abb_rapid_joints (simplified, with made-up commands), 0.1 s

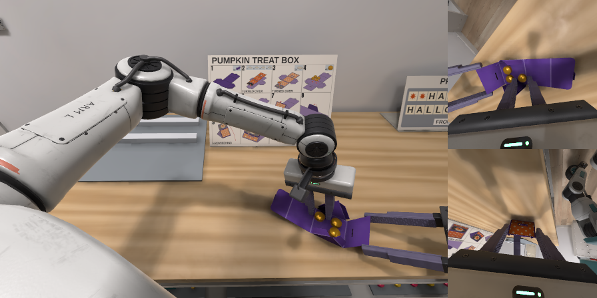R joints 48 48 -54 83 -65 69 105, 491 -129 44, -2 81 -58, -100 -3 0, 75. L joints 89 19 -103 90 85 -58 75, 504 -23 25, 16 -29 -94, -1 96 -29, 29. Torso joints 355. Base. Head 31 43. Camera 141 43 499, 63 38 -68, 52 -86 0
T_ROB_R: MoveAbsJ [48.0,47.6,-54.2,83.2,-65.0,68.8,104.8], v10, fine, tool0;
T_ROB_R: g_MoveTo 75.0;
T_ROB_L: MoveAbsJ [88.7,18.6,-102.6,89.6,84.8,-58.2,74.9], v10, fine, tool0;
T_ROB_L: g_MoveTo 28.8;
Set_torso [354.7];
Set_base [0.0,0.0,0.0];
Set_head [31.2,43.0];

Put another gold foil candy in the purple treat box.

T_ROB_R: MoveAbsJ [48.0,47.6,-54.2,83.2,-65.1,68.8,104.8], v10, fine, tool0;
T_ROB_R: g_MoveTo 70.3;
T_ROB_L: MoveAbsJ [84.9,21.0,-98.2,84.3,94.8,-58.4,62.9], v300, fine, tool0;
Set_base [-0.1,0.1,0.0];
Set_head [31.1,43.0];
